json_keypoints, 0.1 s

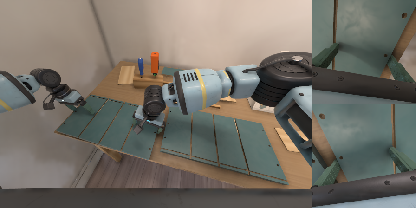R 450 43 25, 5 18 -98, 27 94 19, 110. L 541 387 29, -5 -19 -98, 25 95 -20, 110. Base. Head 0 50. Camera 214 0 477, 64 0 -77, 0 -100 0
{"right": {"points": [444.3, 21.2, 142.8, 432.8, -18.3, 12.7, 467.5, 104.6, 37.3]}, "left": {"points": [546.0, 410.3, 146.6, 556.9, 449.1, 16.2, 524.2, 325.8, 41.6]}, "base": [0.0, 0.0, 0.000], "head": [0.001, 0.873]}

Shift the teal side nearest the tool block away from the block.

{"right": {"points": [445.0, 29.8, 146.5, 435.8, -0.2, 13.7, 469.8, 120.6, 47.7]}, "left": {"points": [544.0, 397.3, 146.1, 553.5, 427.7, 13.4, 519.7, 306.7, 47.0]}, "base": [-0.1, -0.1, 0.000]}
